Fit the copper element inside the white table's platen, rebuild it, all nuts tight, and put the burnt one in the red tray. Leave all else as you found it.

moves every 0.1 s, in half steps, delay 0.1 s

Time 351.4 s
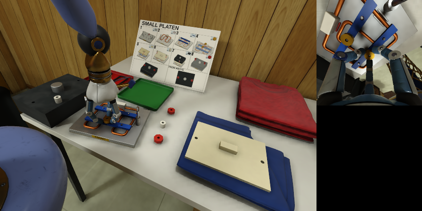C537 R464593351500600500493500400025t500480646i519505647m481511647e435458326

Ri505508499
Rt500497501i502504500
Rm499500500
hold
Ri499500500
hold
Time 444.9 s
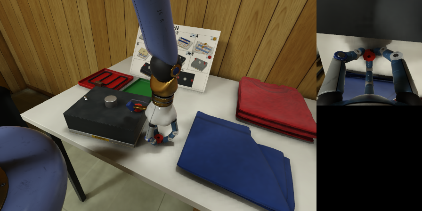C537 R508601339500600500563500578025t500480646i517511646m482511646e479466314

R497436499500442500500
R494422501500408500500
R488416506497392499500
R478420509497390499500
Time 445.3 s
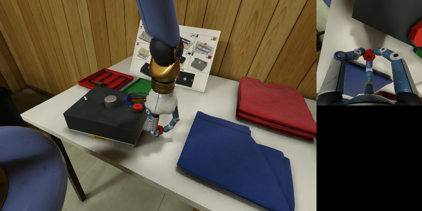C537 R507586340500600501516499599025t500480646i517511646m482511646e475455304

R461432516498390501500i485489491
R446446521498390501500
R433466528498388501500
R425484533498388501500
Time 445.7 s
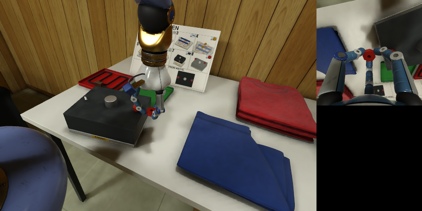C537 R499574343500600500447500585025t500480646i517510646m482511646e470449297

R423490533500390500500
R421492534500390500500
R421490534498390501500
R420492533498390501500
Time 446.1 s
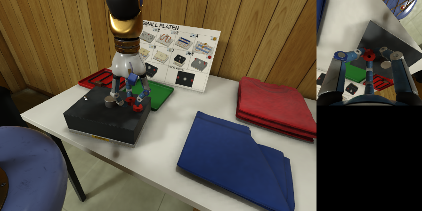C537 R482571350501600500402501517025t500480646i517510646m482511646e467448297

R420492533499390503500
R420490533499390503500t500513494i485489492m514490492
R423490534500390500500
R423492534500390500500
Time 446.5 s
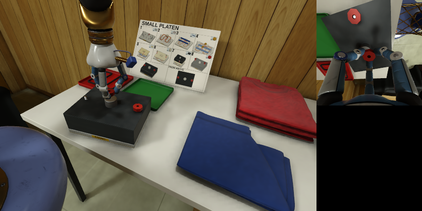C537 R465569357500600499421500439025t500480646i517510646m482511646e467449299

R422490532501390502500
R426490532499396503500
R442496523500418500500
R462502518500446500500
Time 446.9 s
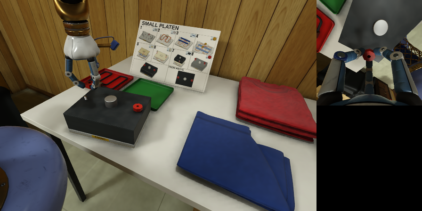C537 R449567364501600499490499400025t500480646i517510646m482510646e469452304

R480502508501472502500
R490502503501488502500
hold
hold
